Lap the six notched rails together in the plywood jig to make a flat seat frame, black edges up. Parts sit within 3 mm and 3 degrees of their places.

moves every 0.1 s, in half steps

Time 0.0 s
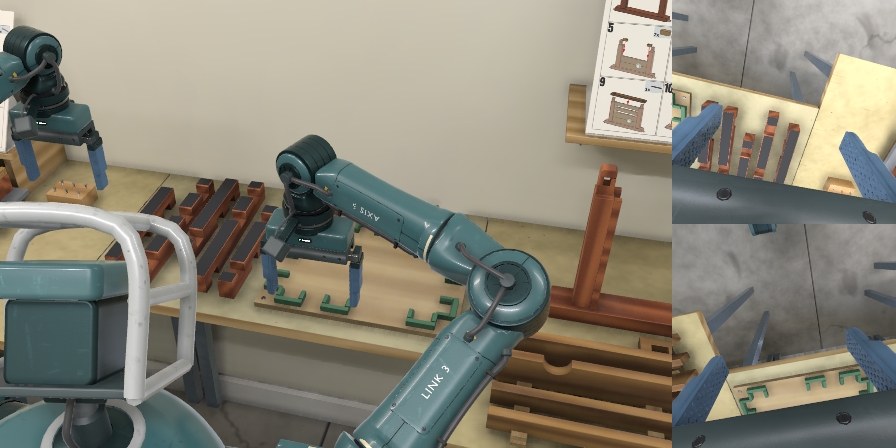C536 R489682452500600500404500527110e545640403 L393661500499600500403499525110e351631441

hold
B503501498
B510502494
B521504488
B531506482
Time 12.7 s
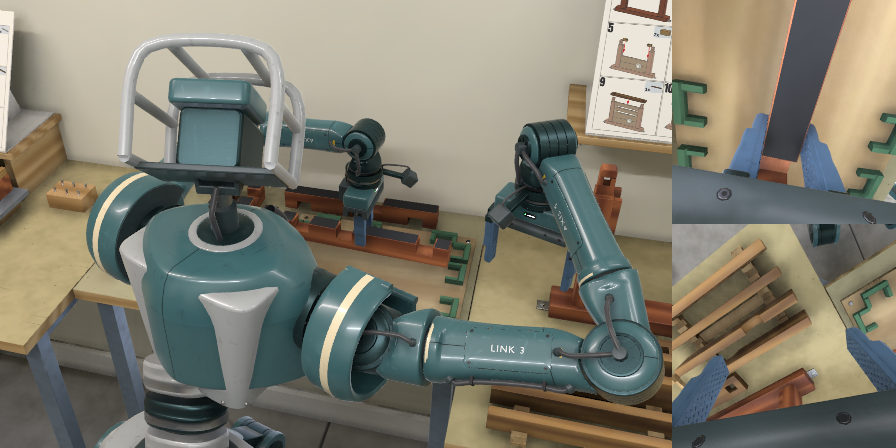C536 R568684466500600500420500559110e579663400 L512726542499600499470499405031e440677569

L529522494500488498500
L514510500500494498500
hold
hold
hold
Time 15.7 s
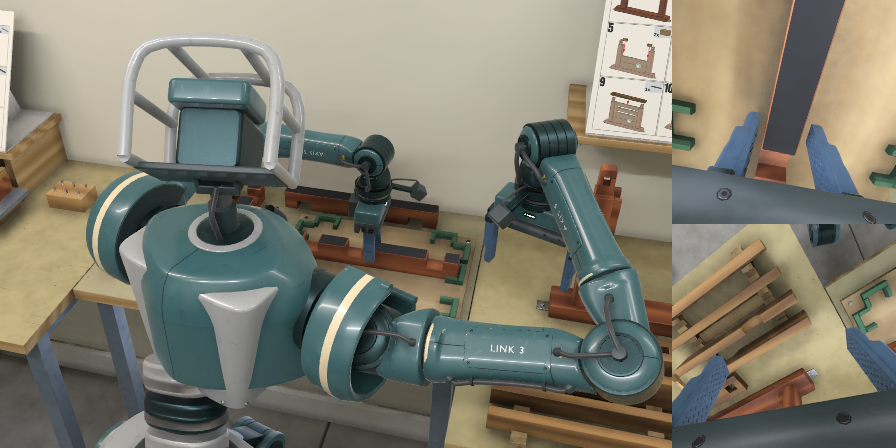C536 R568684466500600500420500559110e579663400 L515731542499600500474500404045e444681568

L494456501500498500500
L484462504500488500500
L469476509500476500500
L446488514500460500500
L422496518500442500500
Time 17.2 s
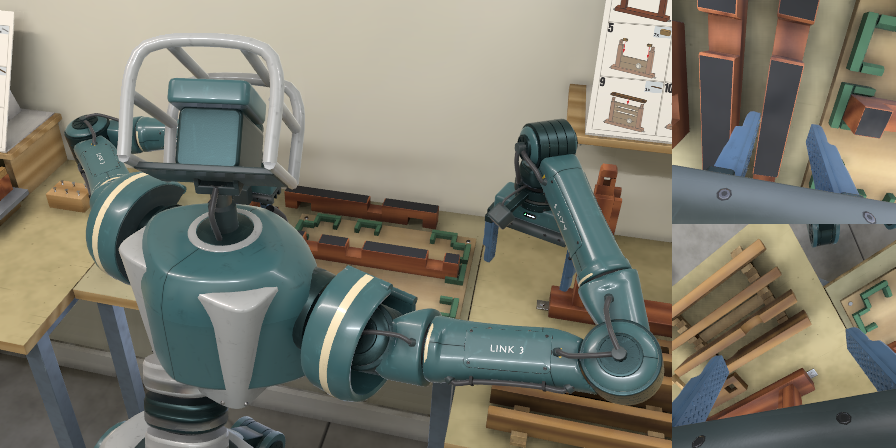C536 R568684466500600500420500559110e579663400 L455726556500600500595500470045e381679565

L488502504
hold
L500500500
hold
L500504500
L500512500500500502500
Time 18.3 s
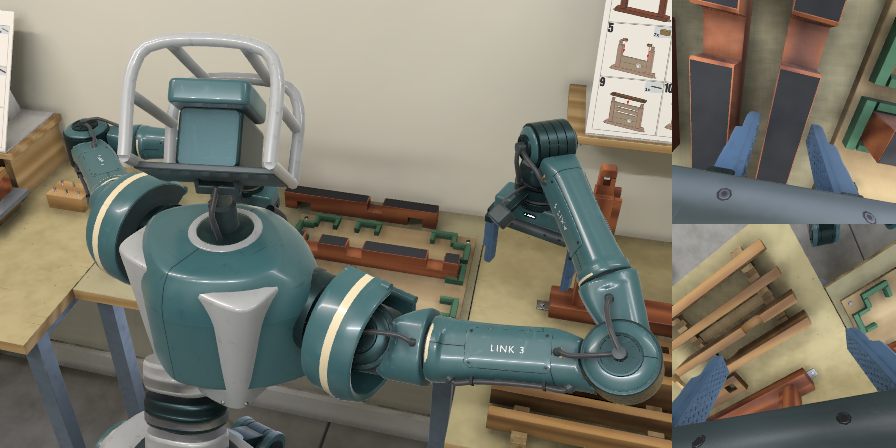C536 R568684466500600500420500559110e579663400 L454736556499600500596501472045e380681564

L500516500
L500508500
hold
hold
L500500500500500500471
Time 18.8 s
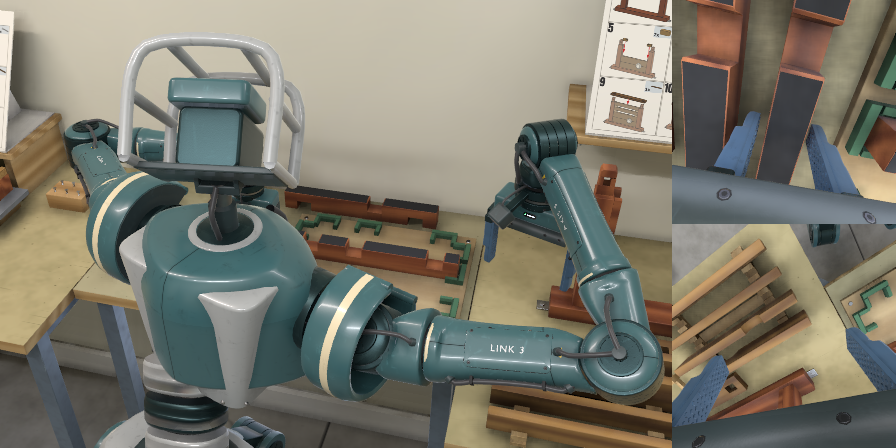C536 R568684466500600500420500559110e579663400 L454737556499600500596501472045e379682564

hold
hold
hold
hold
hold
L500490500
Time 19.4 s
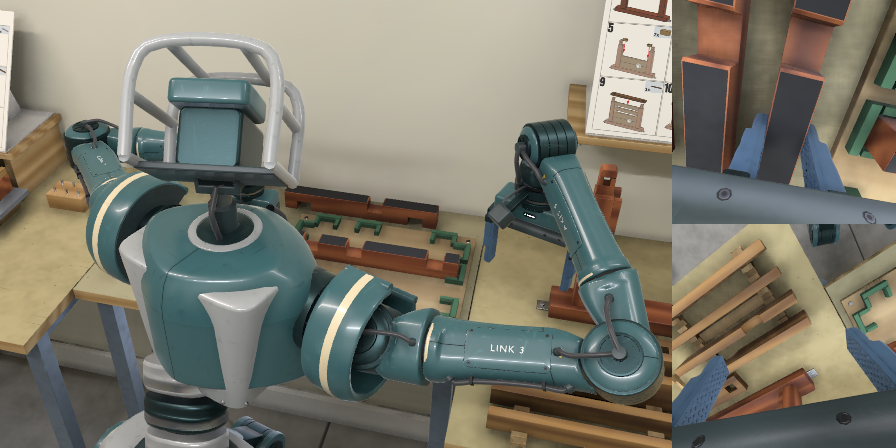C536 R568684466500600500420500559110e579663400 L454737556499600500596501472031e379682564

L500478500
L502458500
L502440500
L504432499500504500500
L510436497500510500500
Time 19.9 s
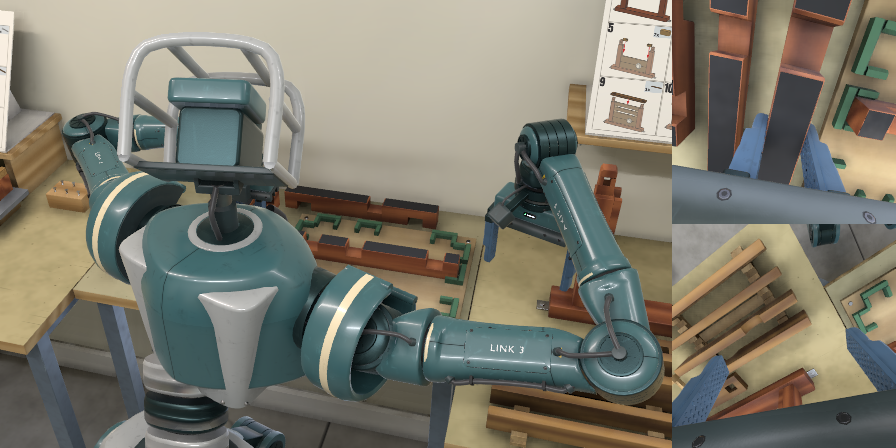C536 R568684466500600500420500559110e579663400 L455724556499600500595501470031e380678564

L523454492500522500500
L535472489500534500500
L546486485500548500500
L556494479500558500500
L561500477500562500500e572490519
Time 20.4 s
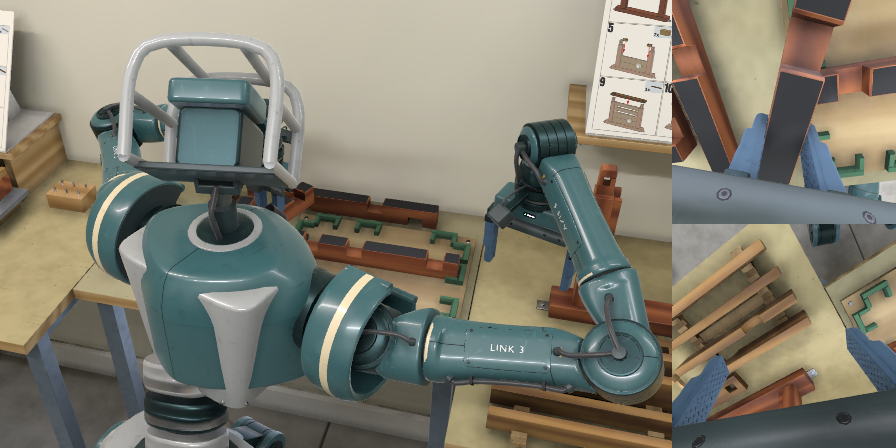C536 R568684466500600500420500559110e579663400 L465718553499600500579501439031e393676569

L565500478500564500500
L565498478500566500500
L563498476500566498500
L563500476498566498500
L563500478500566500500
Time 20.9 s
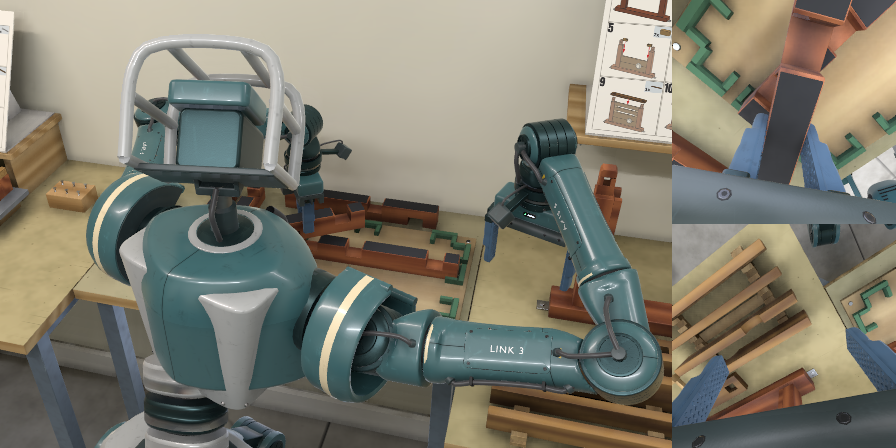C536 R568684466500600500419500559110e579663400 L484719546499600500522500402031e413675573

L565498478500566500500
L565498476500566500500
L563498476500566498500
L563500478500566498500
L565498478500566500500
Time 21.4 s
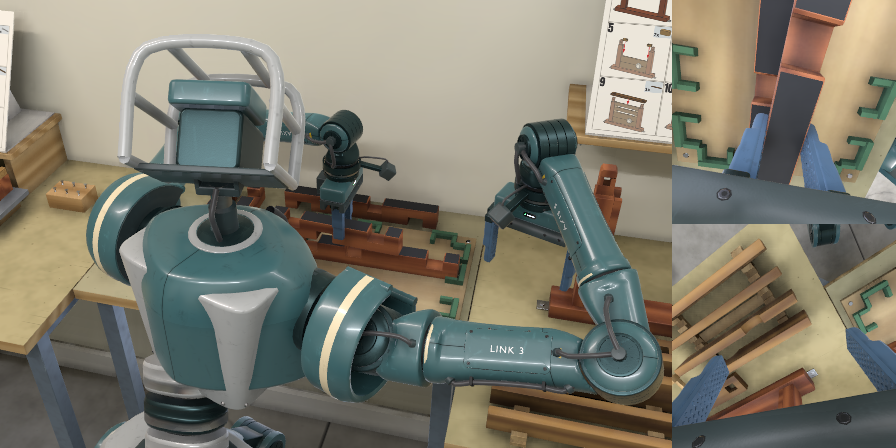C536 R568684466500600500420500559110e579663400 L502719540499600500460500408031e433676571

L565498476500568500500
L565498476500568500500
L565500478500566500500
L563500478500566498500
L563498476500566498500
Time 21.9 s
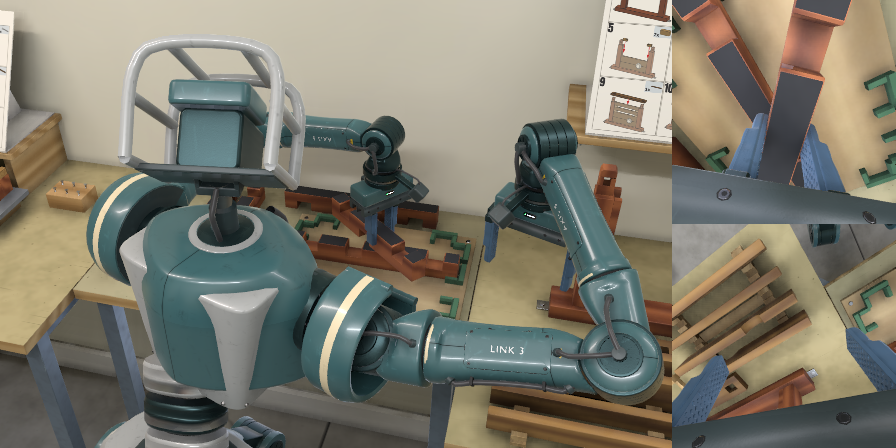C536 R568684466500600500420500559110e579663400 L520719534499600500414499449031e450676565

L565498476502566498500
L565498478502566500500
L563500478500566500500
L561504479500562500500
L552510482502552498500
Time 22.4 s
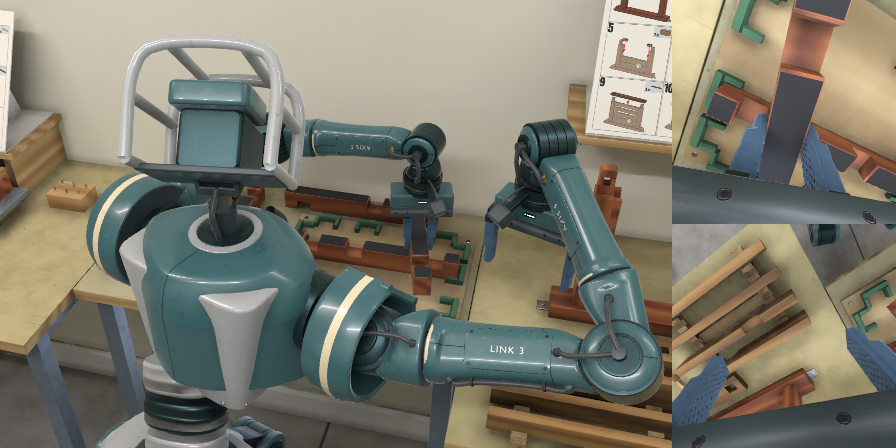C536 R568684466500600500420500559110e579663400 L537720528499600501400499507031e466675555

L542512485502544498500
R500500500 L529510490500530498500
L517508493500518500500
hold
L502500500
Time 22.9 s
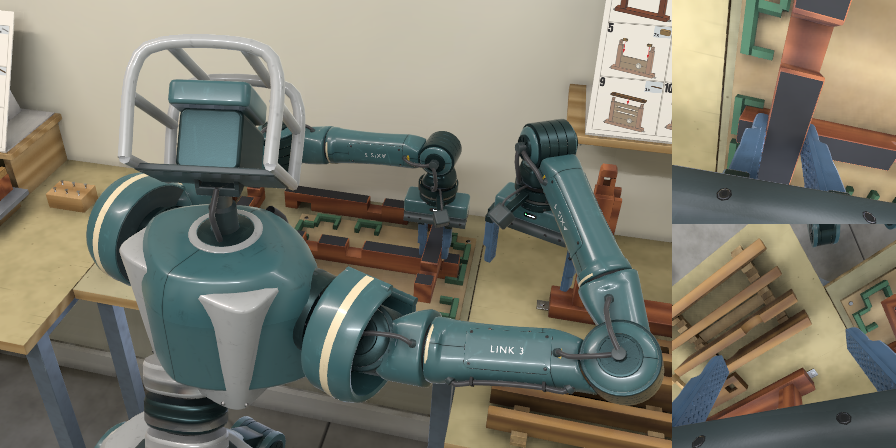C536 R569684466500600500420500559110e579663400 L542722526500600501404500527031e471676550

hold
hold
L499500496
L499504494
L499510496
L500516498
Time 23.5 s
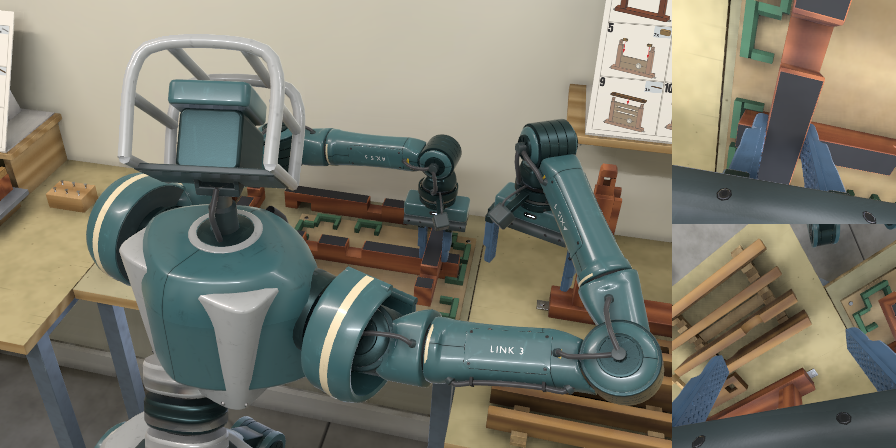C536 R569685466500600500420500559110e579663400 L542724525500600501404500527031e471677550

L500520500
L500522500
L500520500
L500520500
L500520500
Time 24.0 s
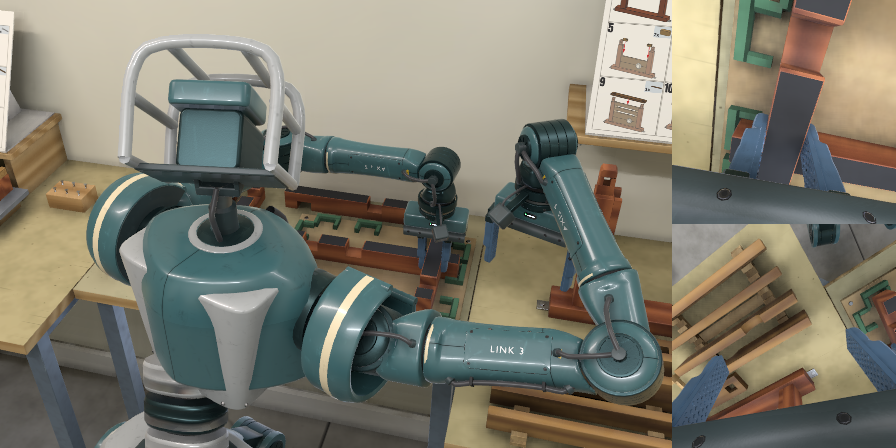C536 R569684466500600500420500559110e579663400 L543730525500600501404500527031e471680550

L500518500
L500516500
L500514500
L500512500
L500510500
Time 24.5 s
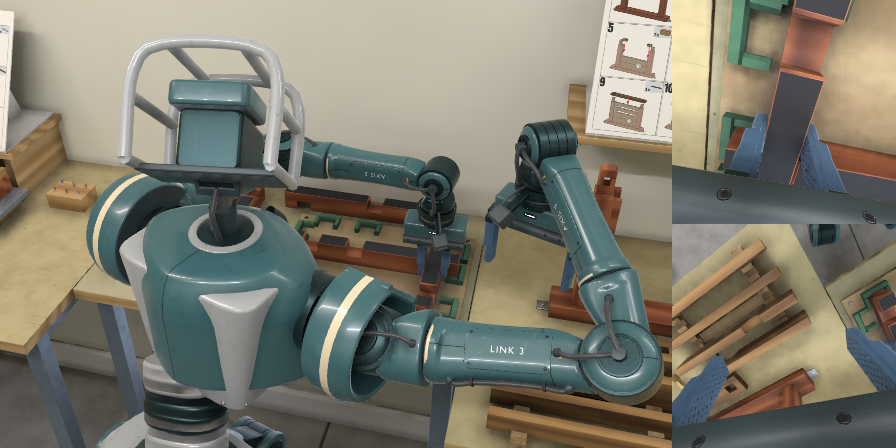C536 R569685466500600500420500559110e579663400 L543734525500600501404500527031e471682550

hold
hold
L500502500500502500514
hold
hold
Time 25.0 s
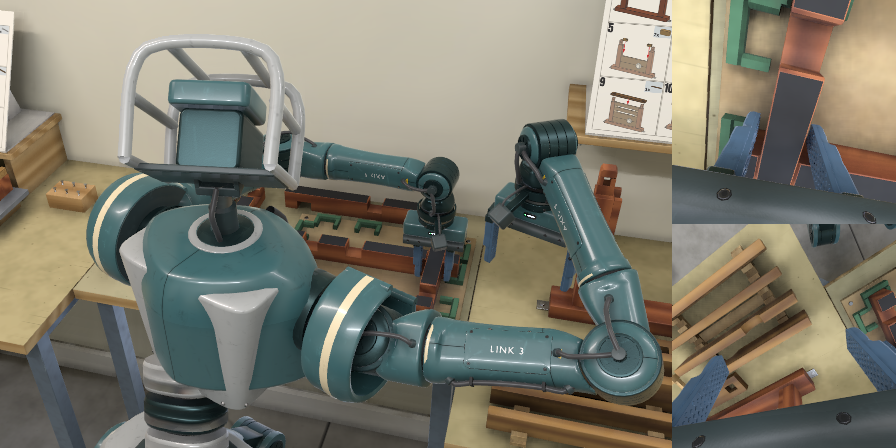C536 R569685466500600500420500559110e579663400 L543735525500600500404500528045e471683550

hold
hold
L500492500
L500482500
L500466500
L498456500
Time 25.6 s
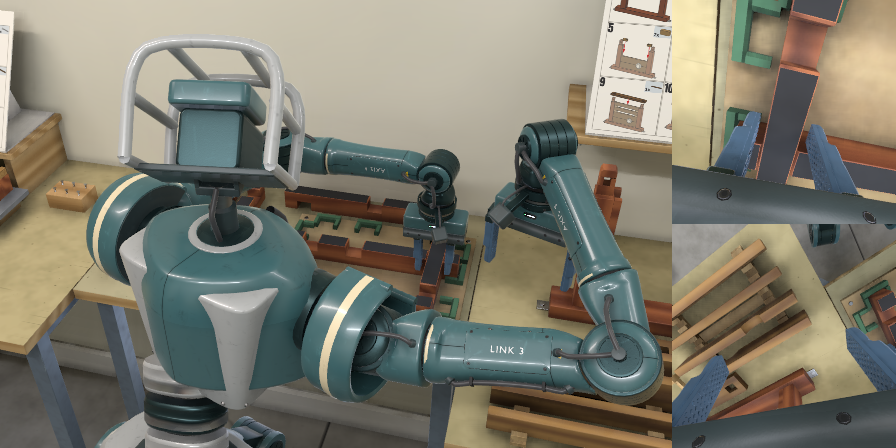C536 R569684466500600500420500559110e579663400 L542729525500600501404500528045e471680550

L490460503
L479468507
L460484516
L441494527
L421500536
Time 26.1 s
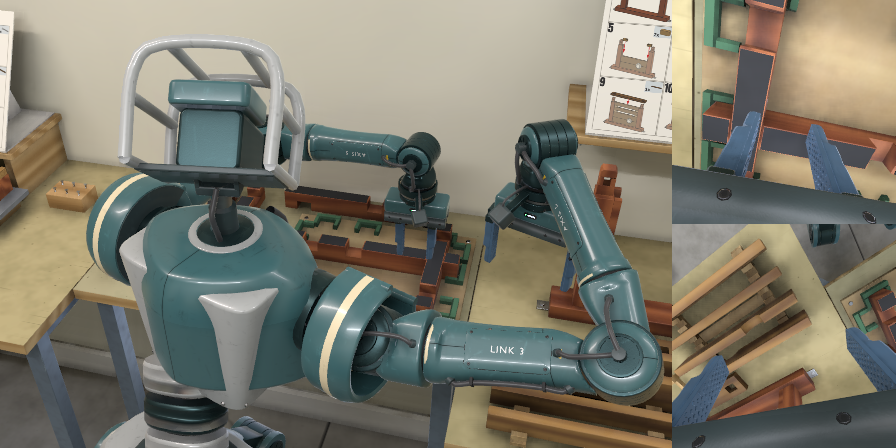C536 R569685466500600500420500559110e579663400 L532724530500600501404500528045e464677556

L405500541
L393500544
L390500547498498502500
L390502547
L390502547
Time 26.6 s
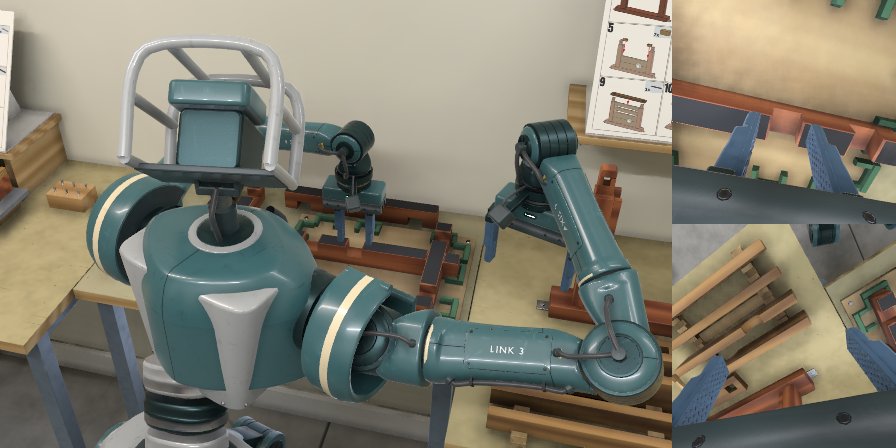C536 R569685466500600500420500559110e579663400 L503724542501600501404500527045e437679570

L388502547
L388500547
L388500549
L390502549
L390502549e372494481
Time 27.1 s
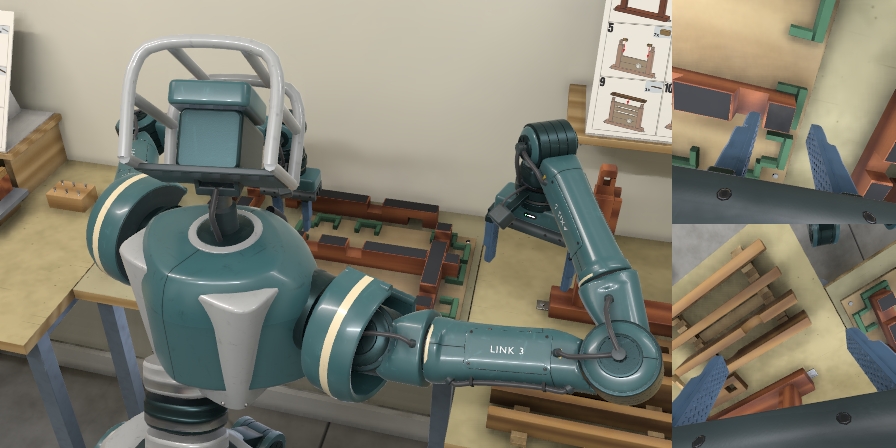C536 R569684466500600500420500559110e579663400 L473724554501600501404500527045e403681572

L392502547
L394502546
L399506544
L415510537
L434512530
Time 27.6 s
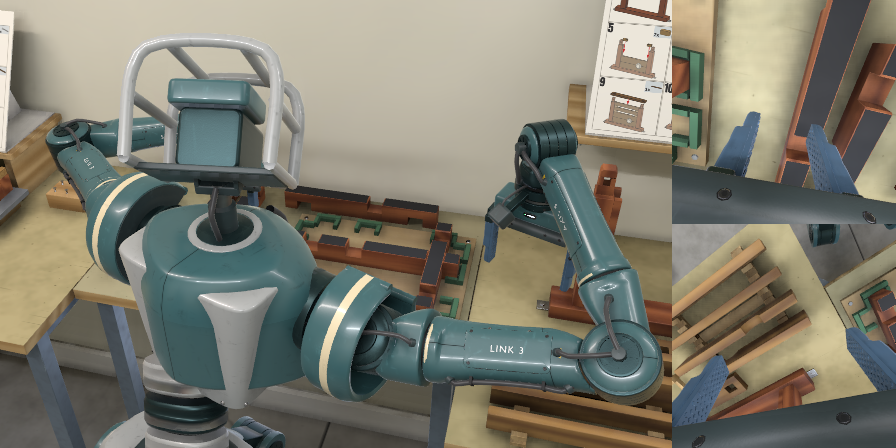C536 R568684466500600500420500559110e579663400 L449725565500600500404500527045e373680560

L455510521
L472506512
L487502506
hold
hold
hold
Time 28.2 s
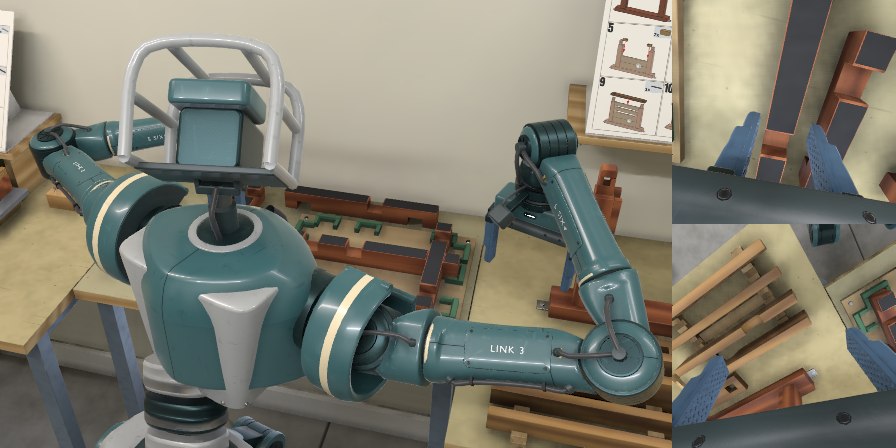C536 R569684466500600500420500559110e579663400 L441727568500600500404500527045e367680555

L500510500500498500500
L500520500
L500530498
L502536498
L500536500
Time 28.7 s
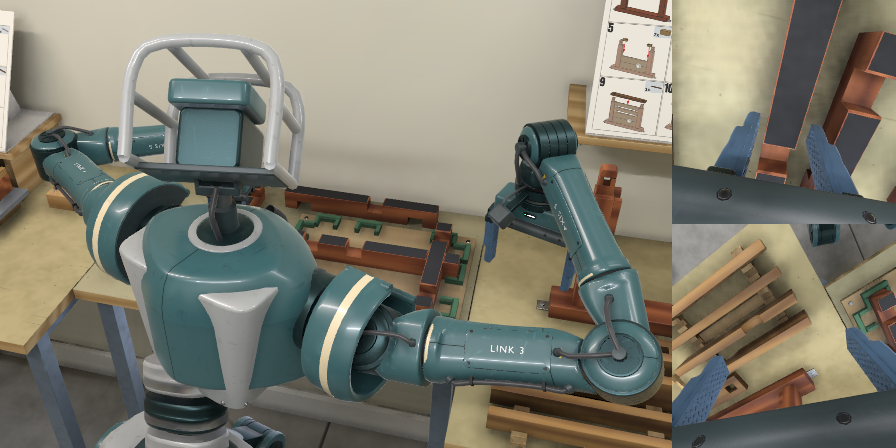C536 R569684466500600500420500559110e579663400 L442734568500600500403500526045e367681555

L500528500
L500518500
L500510500
L500504500
hold
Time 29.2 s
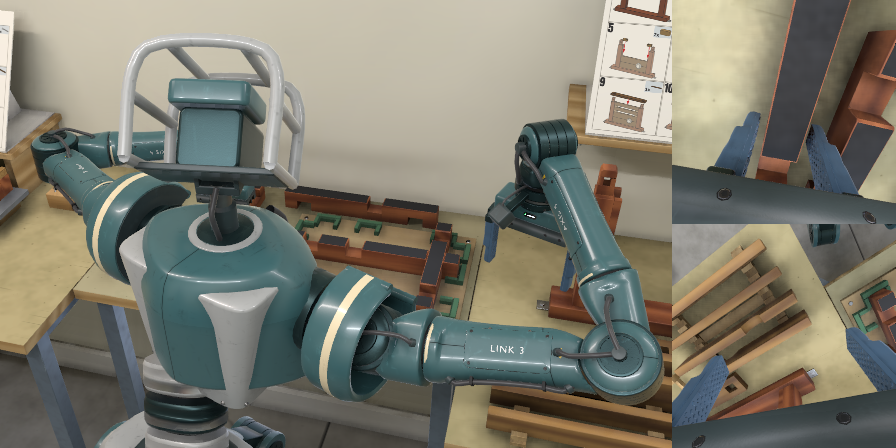C536 R569684466500600500420500559110e579663400 L441737568500600500403500526045e367682555

L500500500498498500472
hold
L500500500500500500500
hold
hold
hold
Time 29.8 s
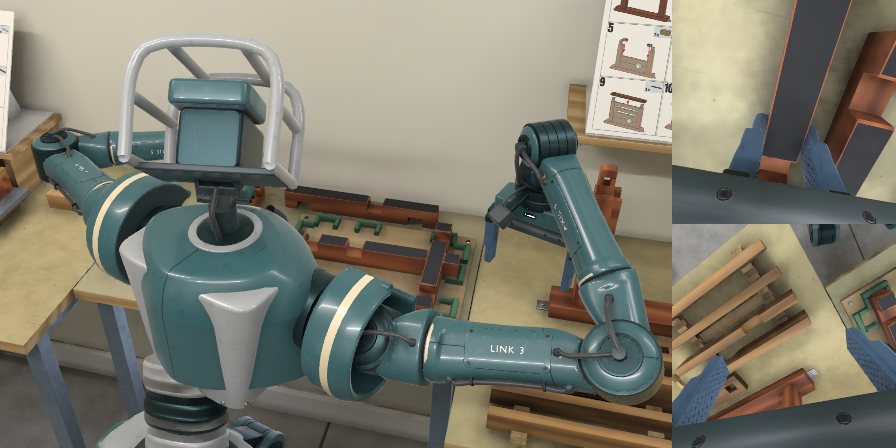C536 R569684466500600500420500559110e579663400 L442737568500600500403500525031e367682555

L500490500
L500478500
L500458500
L502442500
L508432499500496500500
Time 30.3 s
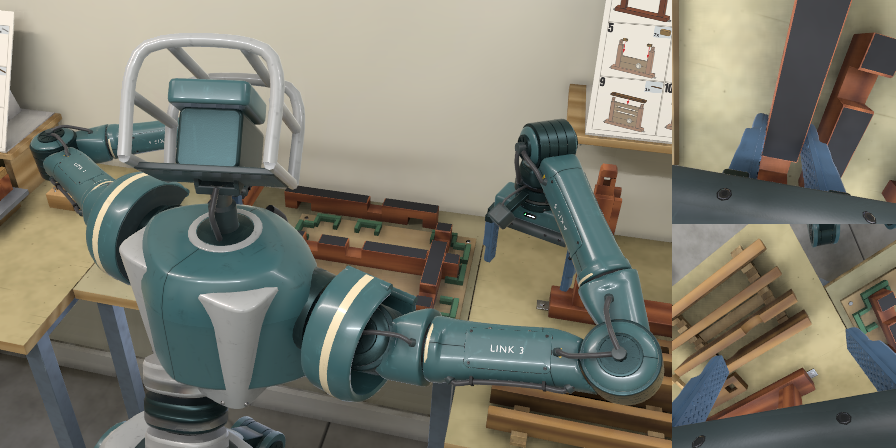C536 R568684466500600500420500559110e579663400 L441730568500600500403500525031e367681555

L518434499500490500500
Re500500502 L536450497500480500500e536486525
L554470494500470500500
L577484490500456500500
L595494488500446500500
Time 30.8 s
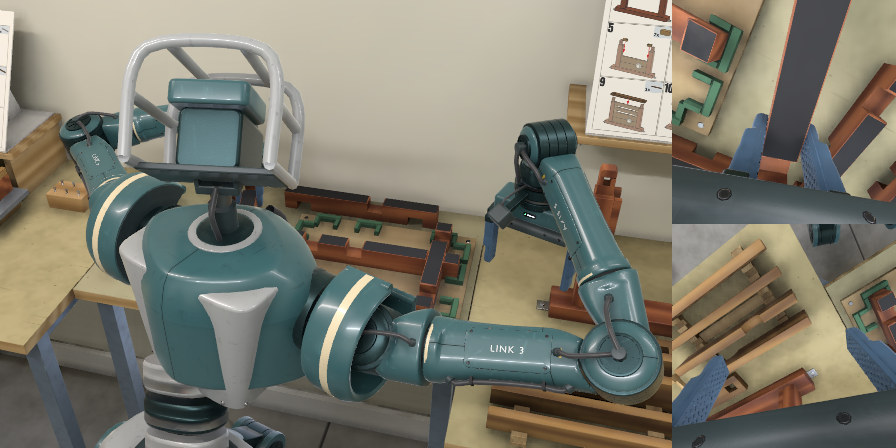C536 R568684466500600500420500559110e579663400 L456718566500600500400500496031e379678564

L607498486500440500500
L611498485500436498500
L613498485500436498500e609488524
L613498485500436500500
L613496485502434500500
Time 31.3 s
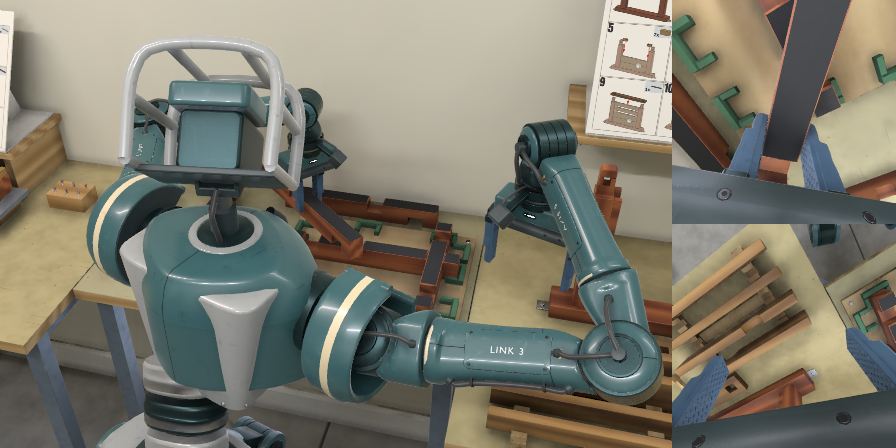C536 R569685466500600500419500559110e579664400 L486718562499600499420499440031e410677573

L613498485502436498500
L611500487502436498500
L607504488500438498500
L592508490500448498500
L571512491502460498500
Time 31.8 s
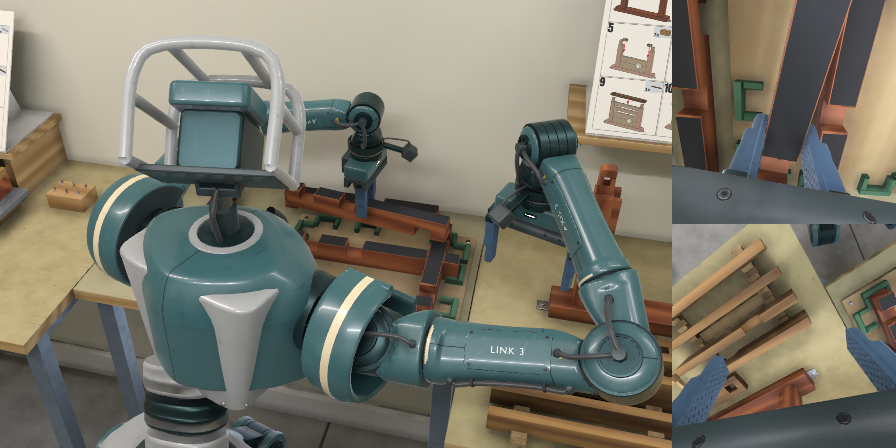C536 R569684466500600500420500559110e579664400 L514720559499600500463499407031e438675570

L548510495502472498500
L528506498500484498500
L512502500500492500500
hold
hold
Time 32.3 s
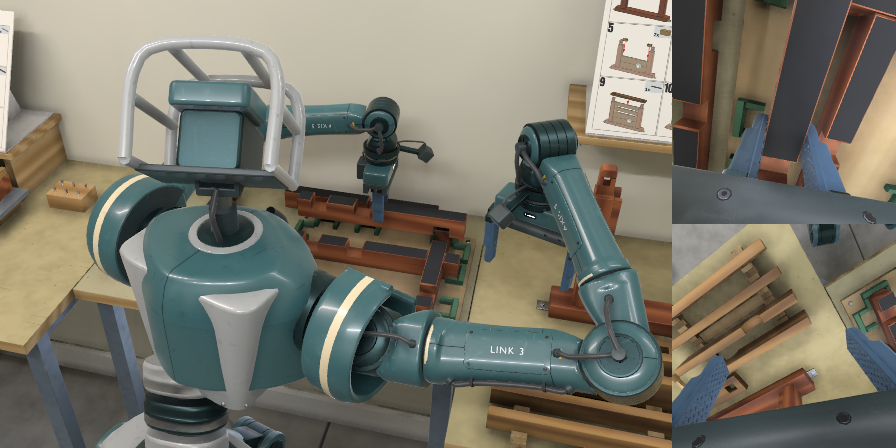C536 R569684466500600500420500559110e579664400 L519722558500600500474500403031e445676567

hold
hold
L500500500500502498500
L500504498
L500510498
L500516498
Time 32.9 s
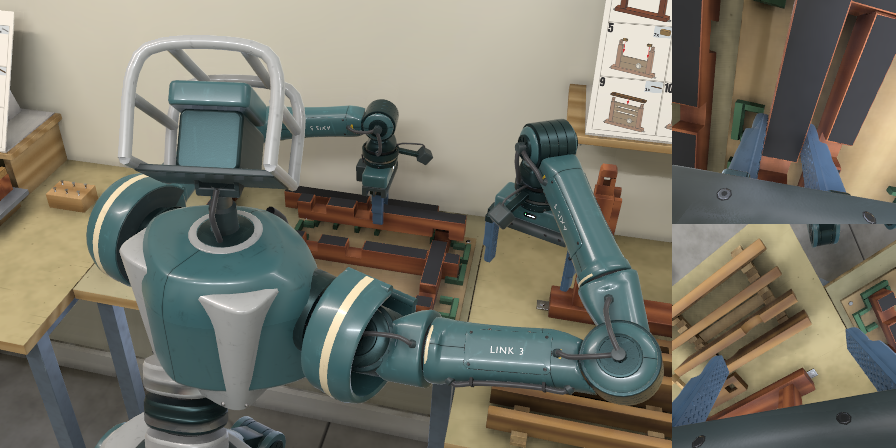C536 R569684466500600500420500559110e579664400 L519723558501600500473500404031e444677568

L500522500
L500526500
L500524500
L500518498
L500518500
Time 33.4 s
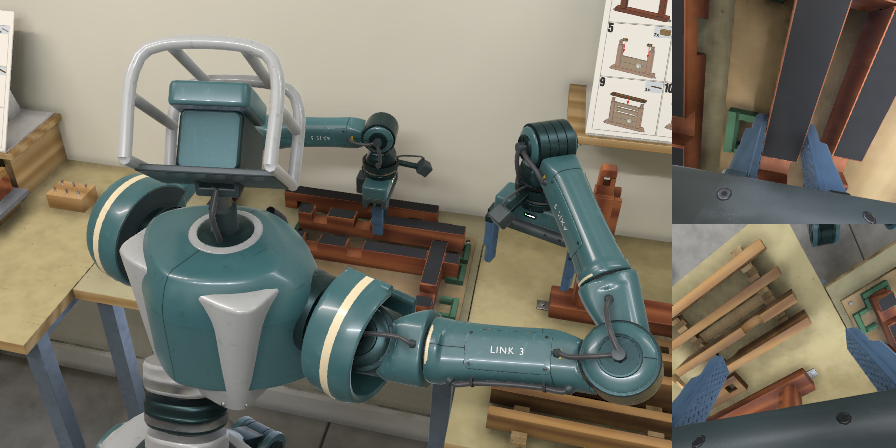C536 R569684466500600500420500559110e579664400 L519730558501600500473500404031e444680568

L500518500
L500518500
L500514500
L500510500
L500508500
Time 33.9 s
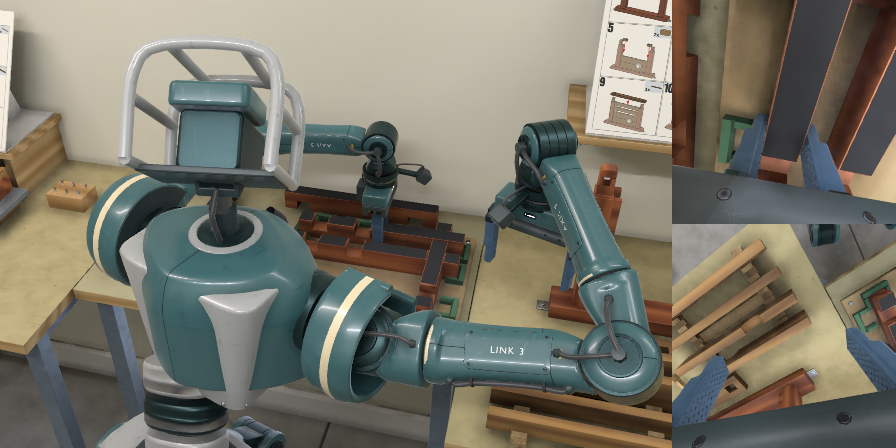C536 R569684466500600500420500559110e579664400 L519734558500600500473500404031e444682568

hold
hold
L500502500500500500513
hold
hold
